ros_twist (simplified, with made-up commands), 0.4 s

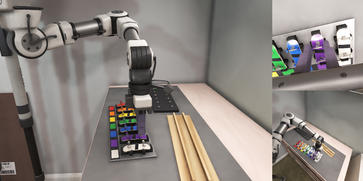R 593 -184 59, 0 0 -100, 0 -100 0, 24. Base. Camera 500 -749 375, 13 94 -31, 99 -15 -2

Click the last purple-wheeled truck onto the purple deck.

twist: {linear: {x: 0.003, y: -0.001, z: -0.015}, angular: {x: 0.00, y: 0.00, z: -0.02}}
gripper: {position: 0.000}
cmd_vel: {linear: {x: 0.000, y: 0.000}, angular: {z: 0.000}}
